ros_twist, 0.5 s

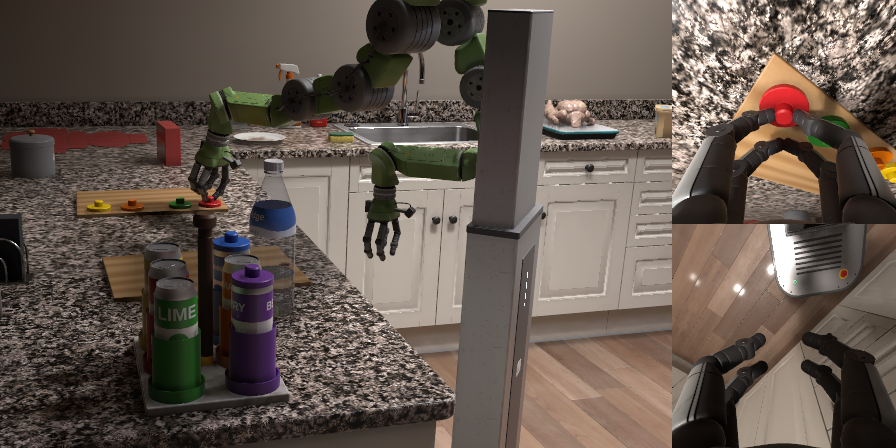R 246 -201 809, 0 0 -100, 12 99 0, 40, tips 18 -28 147, 18 28 146, -18 28 146, -18 -28 146. L 685 -30 949, 28 -7 -96, 25 97 0, 16, tips 18 15 146, 18 -16 146, -18 -5 142, -18 5 142. Base. Camera -486 1847 1471, 38 -89 -26, -92 -40 3

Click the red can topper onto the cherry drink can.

right_twist: {linear: {x: 0.001, y: 0.000, z: 0.000}, angular: {x: 0.00, y: 0.00, z: 0.00}}
right_gripper: {position: 0.040}
right_thumb: {thumb_x: 0.000, thumb_y: 0.000, thumb_z: 0.000}
right_index: {index_x: 0.000, index_y: 0.000, index_z: 0.000}
right_middle: {middle_x: 0.000, middle_y: 0.000, middle_z: 0.000}
right_ring: {ring_x: 0.000, ring_y: 0.000, ring_z: 0.000}
left_twist: {linear: {x: 0.004, y: 0.036, z: 0.104}, angular: {x: 0.00, y: 0.00, z: 0.01}}
left_gripper: {position: 0.001}
left_thumb: {thumb_x: 0.000, thumb_y: 0.007, thumb_z: 0.004}
left_index: {index_x: 0.000, index_y: -0.012, index_z: 0.008}
left_middle: {middle_x: 0.000, middle_y: -0.011, middle_z: 0.006}
left_ring: {ring_x: 0.000, ring_y: 0.011, ring_z: 0.006}
cmd_vel: {linear: {x: 0.000, y: 0.000}, angular: {z: 0.000}}
